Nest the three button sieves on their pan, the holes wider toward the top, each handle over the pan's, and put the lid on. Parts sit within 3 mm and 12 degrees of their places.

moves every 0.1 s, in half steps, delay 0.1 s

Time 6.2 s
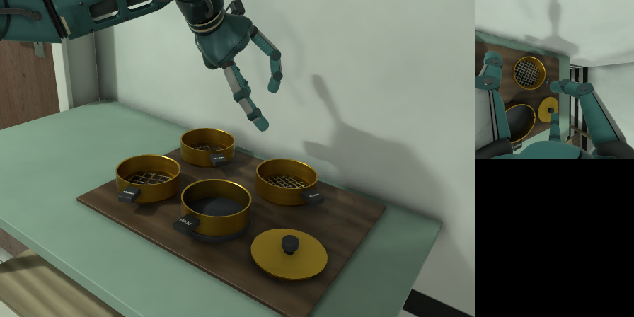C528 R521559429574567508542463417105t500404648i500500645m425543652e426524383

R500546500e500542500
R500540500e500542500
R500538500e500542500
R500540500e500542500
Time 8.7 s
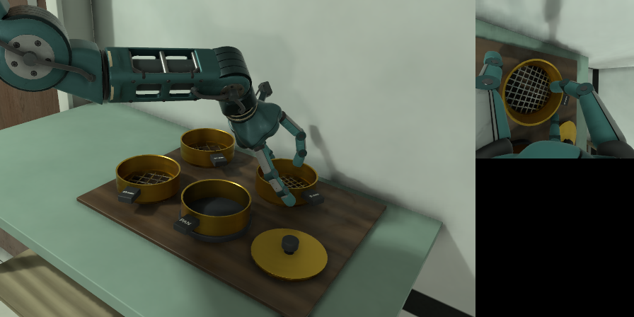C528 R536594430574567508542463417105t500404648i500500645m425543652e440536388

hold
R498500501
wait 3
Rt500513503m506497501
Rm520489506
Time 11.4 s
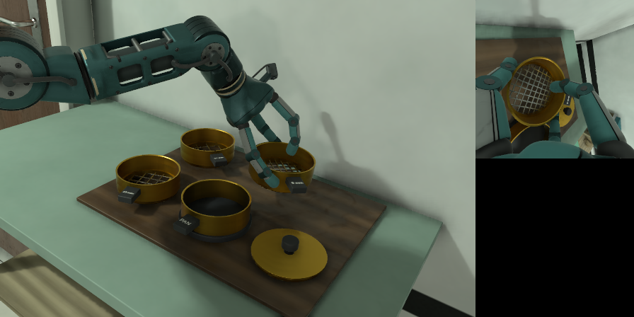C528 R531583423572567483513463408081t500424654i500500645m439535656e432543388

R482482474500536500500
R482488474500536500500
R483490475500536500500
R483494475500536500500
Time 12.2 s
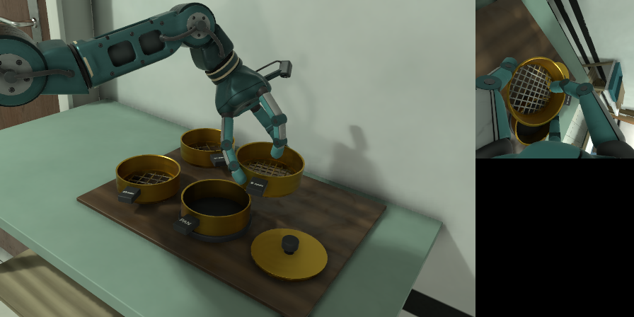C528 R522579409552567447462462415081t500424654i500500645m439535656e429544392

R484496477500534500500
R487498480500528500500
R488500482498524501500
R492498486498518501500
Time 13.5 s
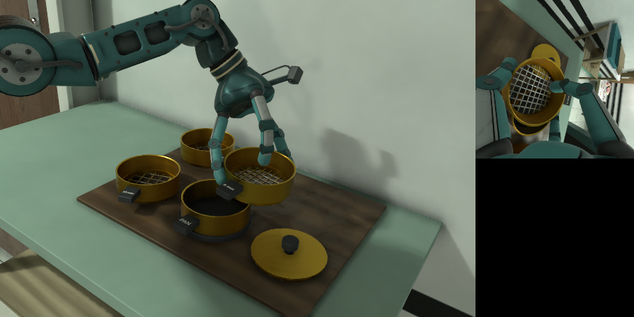C528 R517578402532567433437462432081t500424654i500500645m439535656e430542394

R432506498
R446508497
R465510497497500500500
R484514500
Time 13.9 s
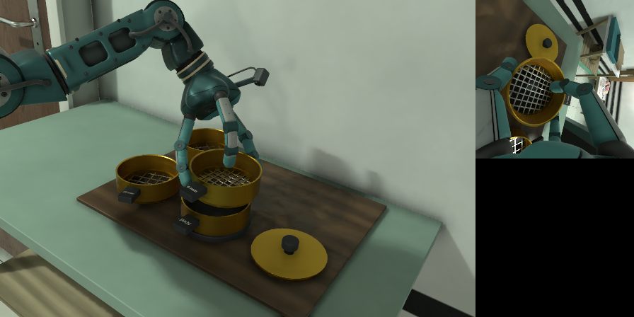C528 R503580402533566433438462432081t500424654i500500645m439535656e420549391

R496516501
R500516500
R500518500
R500516500
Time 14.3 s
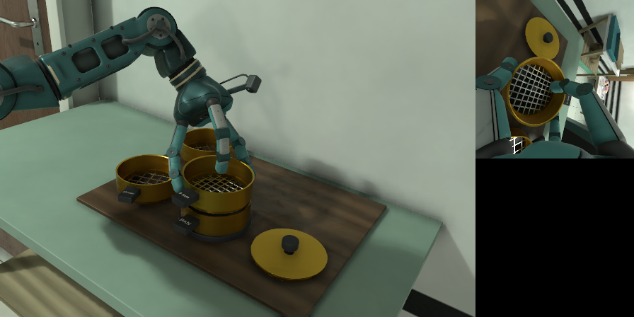C528 R501583402533566432437461432081t500424654i500500645m439535656e418551391

R500510500
R500506500
hold
hold
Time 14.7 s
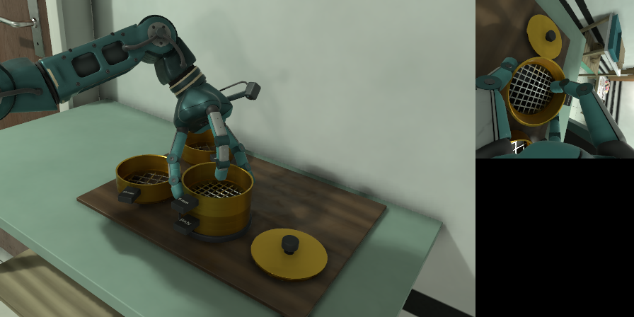C528 R501586402533565432437461432081t500425654i500500645m439535656e418551391

Rt500492499m495503500
Rm494504499
Rt500491498m493504499
Rt500489496m491505497
Rt500489495m490506496
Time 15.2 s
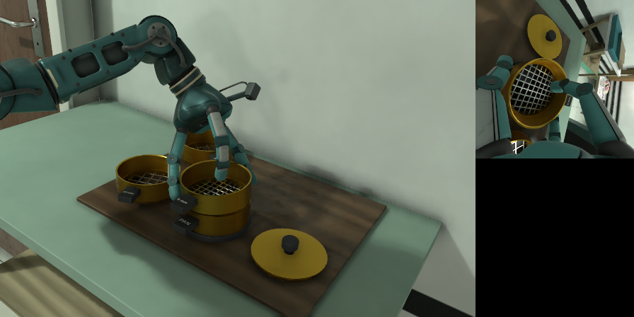C528 R501586402533566432438461432089t500418654i500500645m434538656e418551390

Rt500491496m494504497
hold
hold
Rt500499500
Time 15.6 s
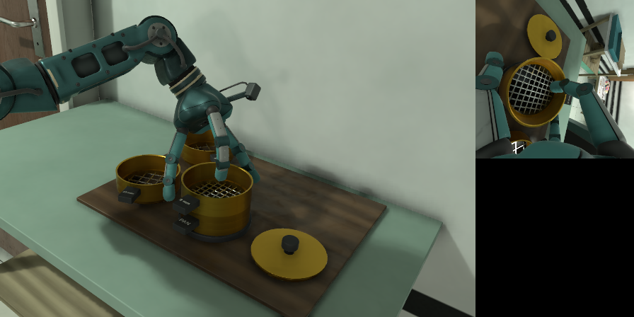C528 R501586401533566432438461432105t500405648i500500645m425544652e418551390

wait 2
R497478500t500501500
R496458501500496500500
R491456507501486502500
R483466511501476502500
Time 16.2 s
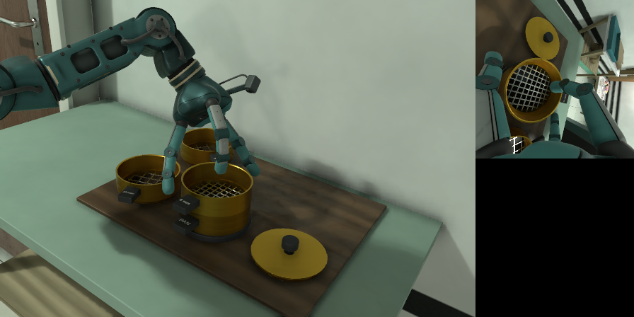C528 R501583402533566432438461432105t500405648i500500645m425544652e418551391

R476478514501468502500
R474492516500464503500
R474498516500464503500
R474502516500464503500
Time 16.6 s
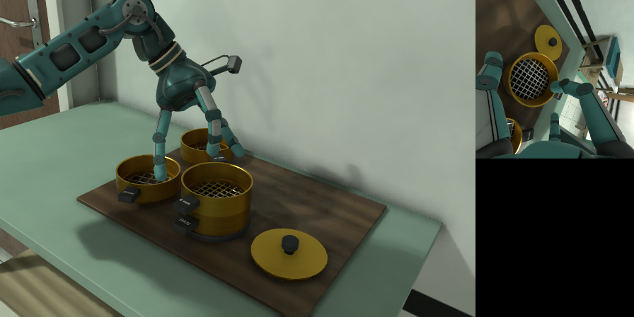C528 R496576405547567442455461419105t500405648i500500645m425544652e412554387

R474502516500464503500
R475502517501464504500
R475502517502462503500
R476504514502462503500
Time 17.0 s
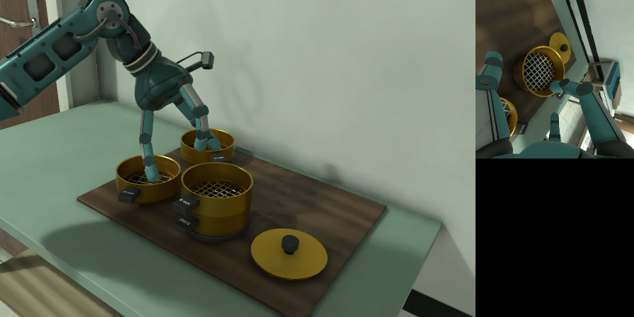C528 R491577409559568457480461410105t500405648i500500645m425544652e406558382

R476504514500464503500
R476502514500464503500
R477502516500464503500
R477504516501464504500
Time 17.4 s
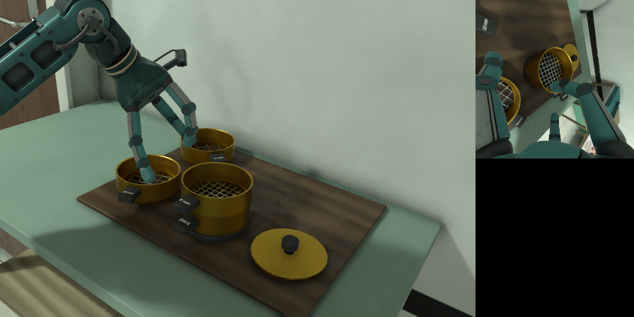C528 R487577412567569472503461408105t500405648i500500645m425544652e400560377

R477502516502462503500
R474502516502462503500
R476502514500464503500
R477504516500464503500
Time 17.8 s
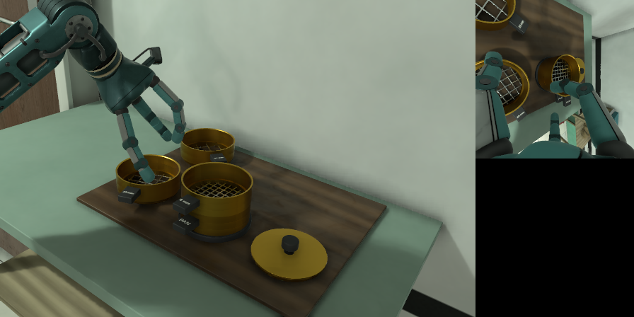C528 R481578417570571495532462413105t500405648i500500645m425544652e397561374

R477504516501464504500
R477504516501462504500
R478502515500462503500
R478504515501464502500
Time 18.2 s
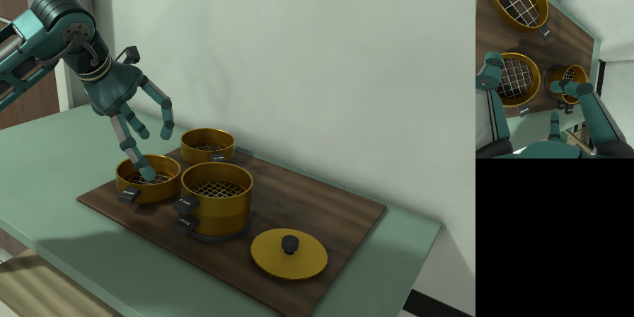C528 R476579420568573511552463423105t500405648i500500645m425544652e396561372

R478504515502464503500
R478508515501464504500
R483510514500470503500
R484512512500476503500
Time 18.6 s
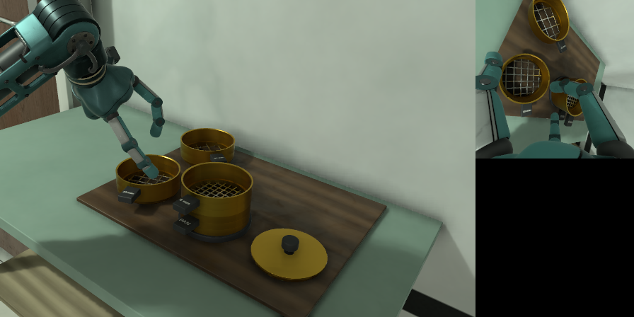C528 R471580425560574532574465442105t500405648i500500645m425544652e396561371

R489514509500482503500
R492514506501486502500
R497512502500492500500
R497506500
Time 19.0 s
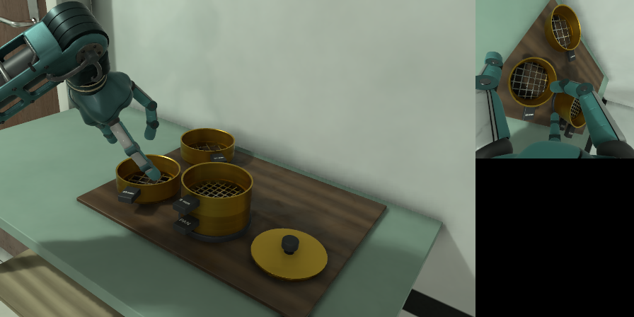C528 R468583427553574541582466454105t500405648i500500645m425544652e397561371

hold
hold
hold
R508510507
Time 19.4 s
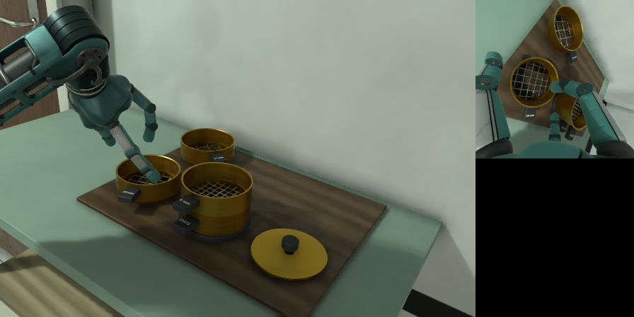C528 R468583427553574541583466455105t500405648i500500645m425544652e397561371

R516520510
R519528511
R516534510
R508538507
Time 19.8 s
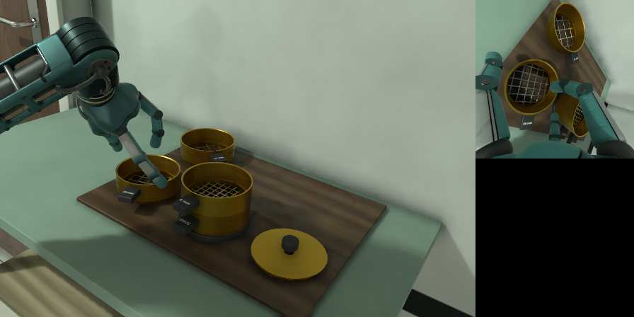C528 R470587429553574541583466455105t500405648i500500645m425544652e398561372

R502540503
R500532500
R499520498
hold
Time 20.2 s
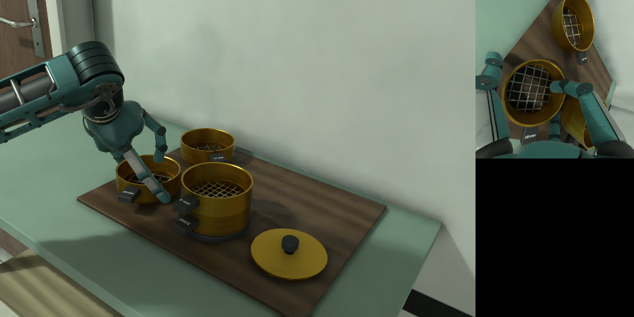C528 R472595430553574541583466455105t500405648i500500645m425544652e397561371

R500502500
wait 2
R500500500t500511503m503498500
Rt500516504m508495502
Rt500516503m520488506
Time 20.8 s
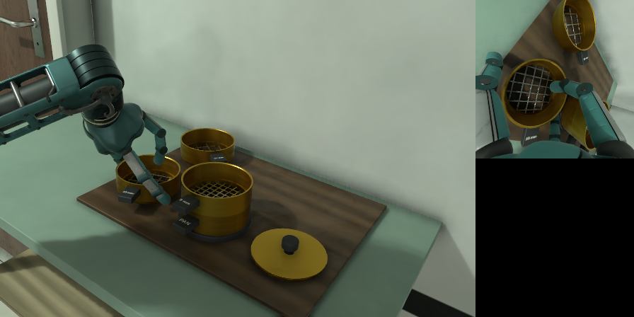C528 R472596430553574541583466455102t500408649i500500645m425543652e397561371

Rt500514501m520488505
Rm520488504
Rt500508501m521488502
Rt500508502
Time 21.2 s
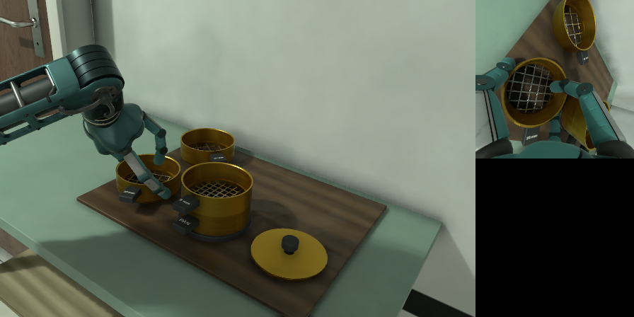C528 R472596429553574541583466455082t500423651i500500645m439535656e397561371

Rt500509504
Rt500511505
Rt500514506
Rt500517506
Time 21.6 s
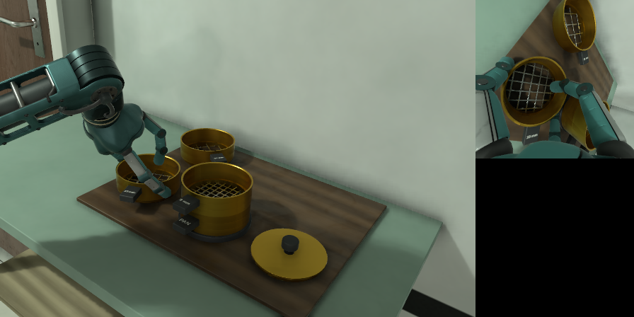C528 R472596430553574541583466455082t500421652i500500645m441534656e397561371

hold
R500496500
R502480499
R503460498
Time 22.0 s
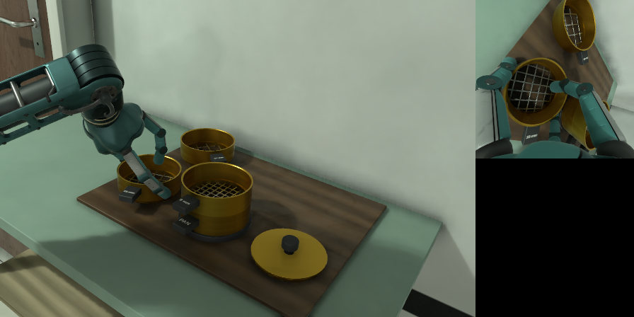C528 R472596429553574541583466455082t500424655i500500645m438536656e397561371

R511436494500504500500
R516420488500508500500
R525414483500510500500
R533422477500514500500
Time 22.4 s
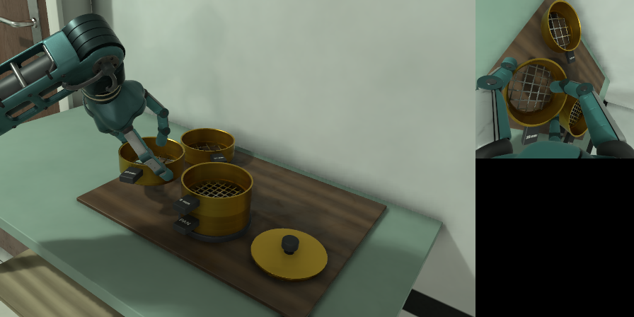C528 R474583428554574540581466452082t500424655i500500645m438536656e401560373

R545442470500518500500
R556464461500524500500
R565482453500528500500
R570494450500530500500
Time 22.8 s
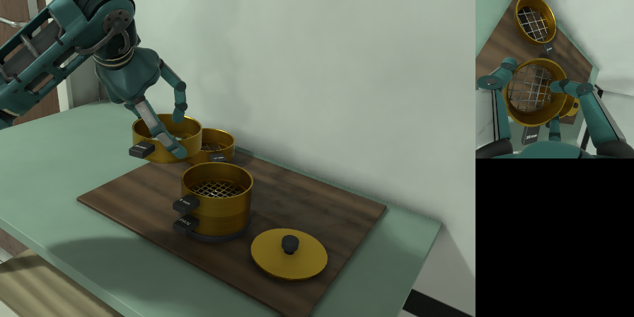C528 R483571421559574532574467442082t500424655i500500645m438536656e410558374

R565500453500528500500
R554500459500524500500
R540500470497518500500
R528500480499512498500
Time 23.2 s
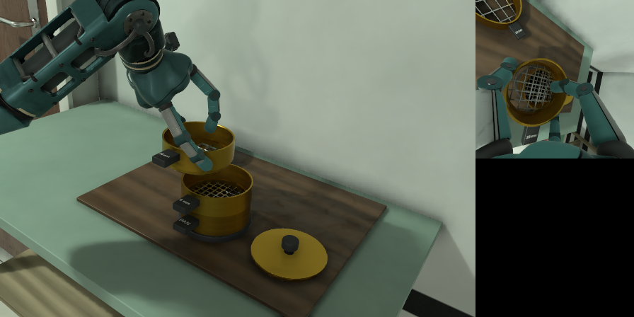C528 R497570411564574520562467428082t500424655i500500645m437536656e416556373

R514500489500508500500
R506498495
hold
hold
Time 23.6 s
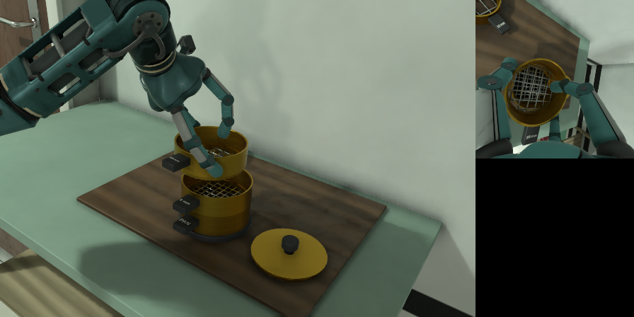C528 R501570408565574516557467425082t500424655i500500645m437536656e418555373

hold
hold
hold
R497498500
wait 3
R508504494
R514508489
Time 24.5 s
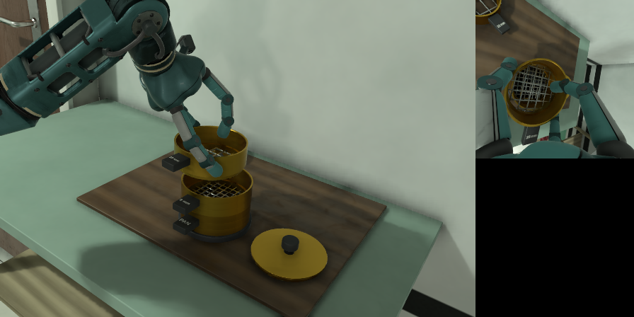C528 R501570408565574516557467425082t500424655i500500645m437536656e418555373

R516508488
R511508491
R505510496499500498500
R500514500
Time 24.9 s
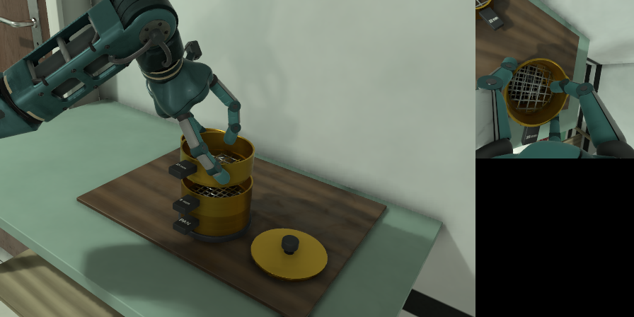C528 R504572406565574516557467425082t500424655i500500645m437536656e419554372

R497518500
R499516498
R502514499
R502512499
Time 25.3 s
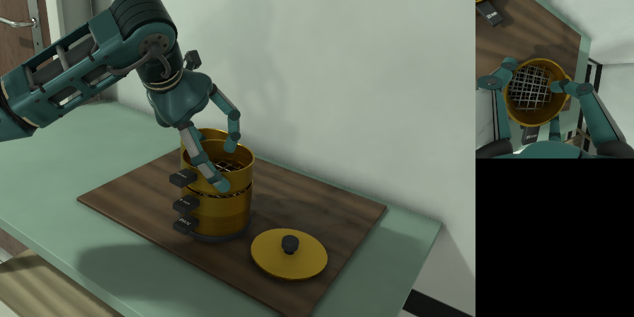C528 R504576406565574516557466425082t500424655i500500645m437536656e417555372

hold
R502502499
hold
hold
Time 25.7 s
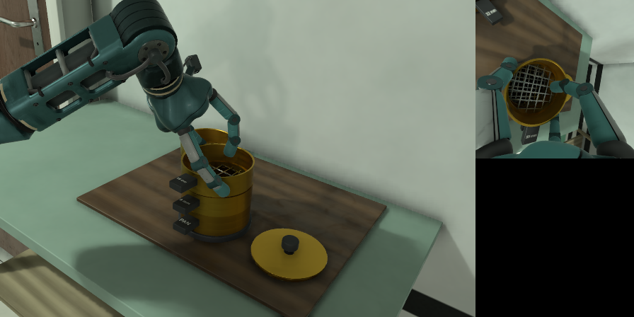C528 R504577406565574516557466425082t500424655i500500645m437536656e417555372

hold
hold
hold
R500498500
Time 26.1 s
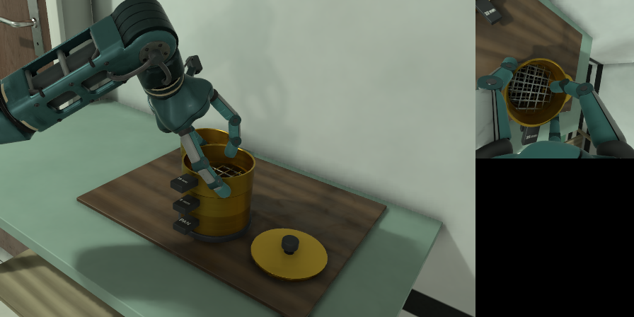C528 R504577405565574516557466425082t500424655i500500645m437536656e417555372

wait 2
Rt500490498m495503500
Rt500489497m493504499
Rt500487495m492505498
Rt500487494m489506496
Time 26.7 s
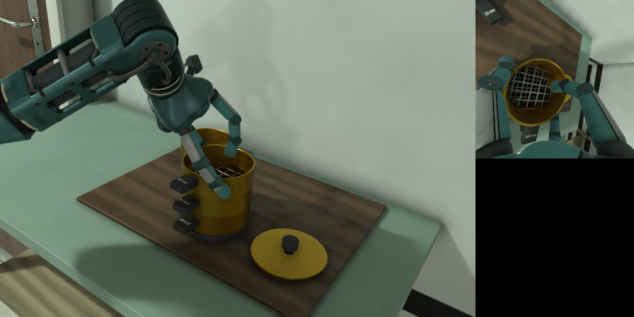C528 R504577405565574516557466425090t500417653i500500645m434538656e417555372

R500502500t500490496m493504497
Rt500495498
Rm500500499
hold
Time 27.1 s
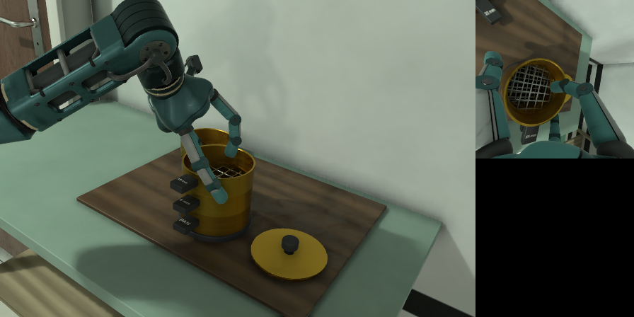C528 R504577405565574516557466425105t500404648i500500645m425543652e417555372

hold
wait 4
R500480500
R500458503
R499446511500496500500
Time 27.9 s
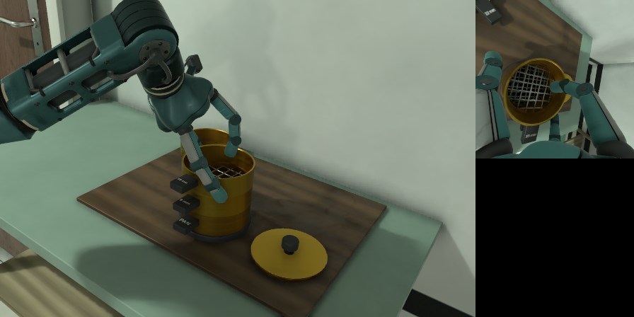C528 R504577405565574516557466425105t500404648i500500645m425543652e418555372

R496448524500488500500
R491462540500480500500
R490480554502472499500
R487492567502466499500
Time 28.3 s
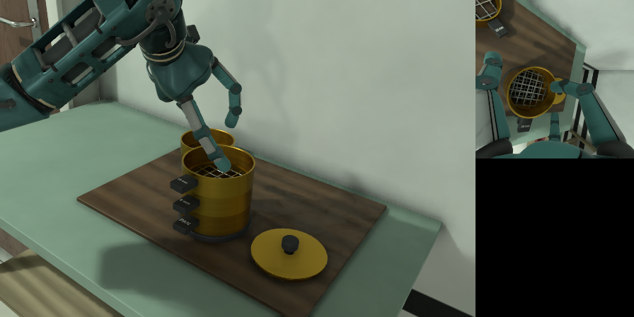C528 R503566410564574521562466430105t500404648i500500645m425543652e423552374

R486498572502464499500
R486500575502462499500
R487500574503462500500
R487504574503462500500
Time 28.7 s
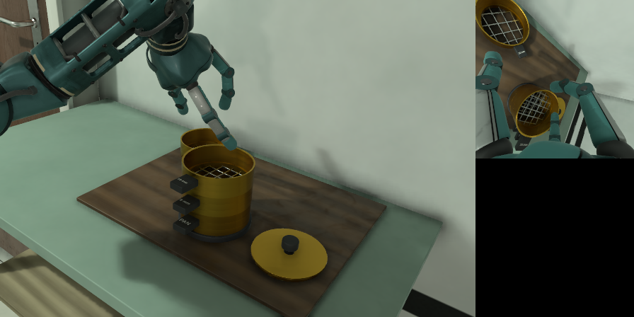C528 R500565426557573537578465448105t500404648i500500645m425543652e426550378

R486512572502462499500
R486526572502462499500
R487536574502462499500
R487542574502462499500
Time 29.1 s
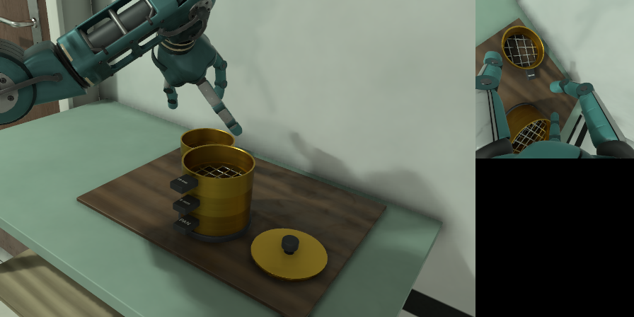C528 R497567442545572553589466471105t500404648i500500645m425543652e431546384

R488542568502464499500
R489542560502470499500
R491540550502476499500
R493536533500482500500
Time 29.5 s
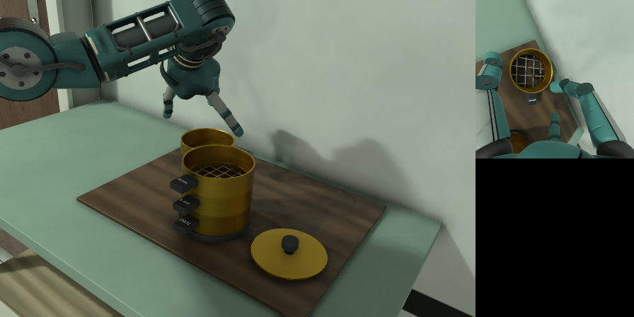C528 R494577457530571563594465495105t500404648i500500645m425543652e435540391

R495530519500490500500
R499518508500496500500
R500508503
hold
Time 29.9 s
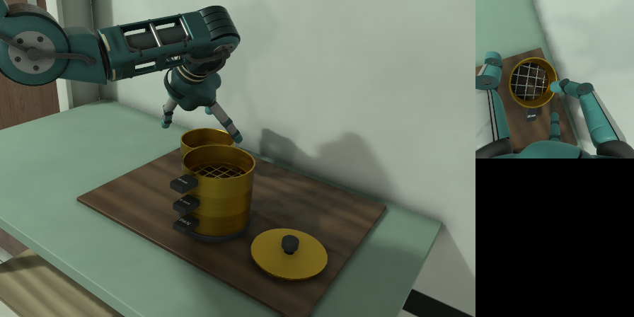C528 R493583462524571566594465503105t500404648i500500645m425543652e437537394

hold
R503510508
R507520518
R507528522
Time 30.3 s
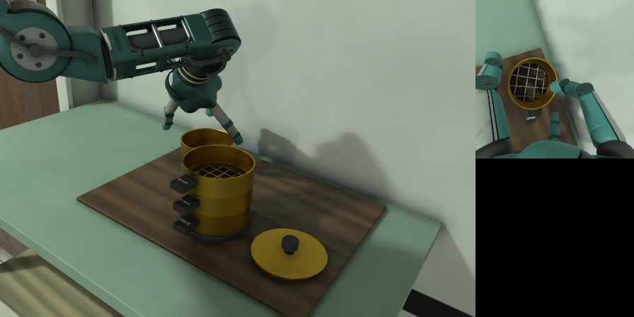C528 R494585464524571566594465503105t500404648i500500645m425543652e438536394

R505532519
R504536512
R501538504
R500532500
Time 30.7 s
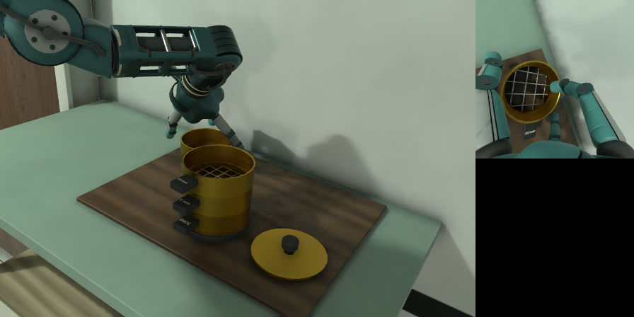C528 R495592467524571566594465503105t500404648i500500645m425543652e441531397

R500520500
R500508500
hold
hold
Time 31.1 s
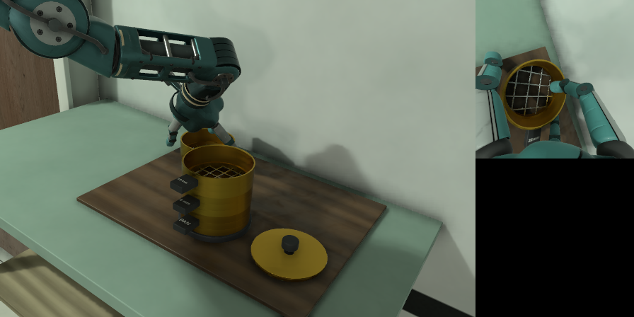C528 R495596467524571566594465503105t500404648i500500645m425543652e442529398

hold
Rt500514504m505497501
Rm519489506
Rt500515503m520488506
Rt500514501m520488504
Rt500512500m521488502
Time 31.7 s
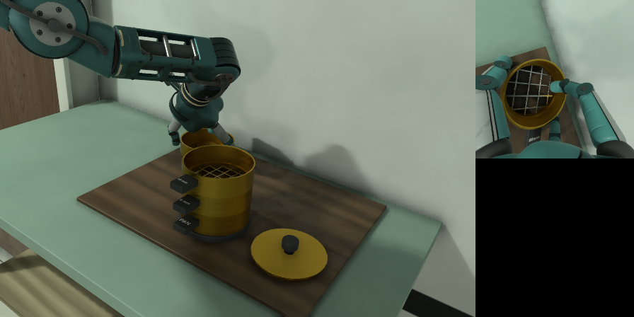C528 R495596467524571566594465503088t500417652i500500645m436537655e442529398

Rt500514501m521488502
Rt500516502
Rt500517504
Rt500518506
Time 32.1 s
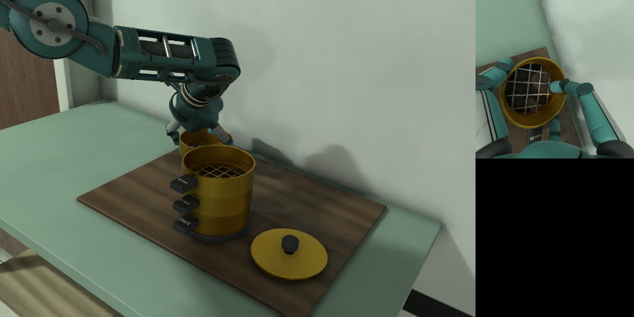C528 R495596467524571566594465503081t500422650i500500645m441534657e442529398

Rt500516507
Rt500515506
hold
R502498499
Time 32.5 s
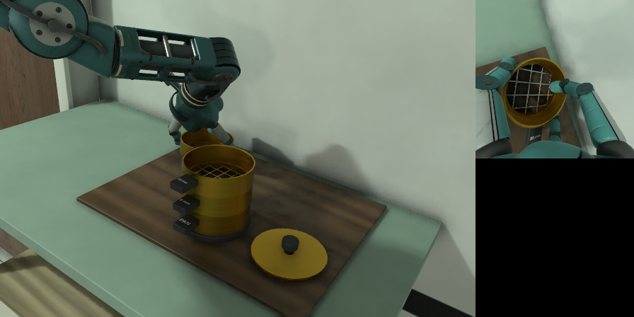C528 R495596467525571566594465503082t500423654i500500645m439535656e442529398

R502482496500502500500
R503460490500506500500
R503442475502512499500
R504430456502520499500
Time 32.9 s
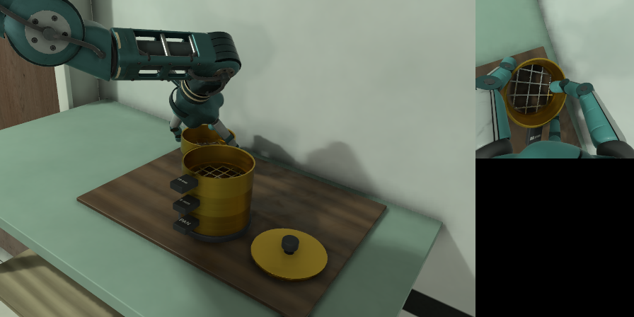C528 R495592466526571565594465501082t500423654i500500645m438536656e440532397

R506424444500528500500
R509420437500532500500
R510424436500534500500
R510430436500536500500
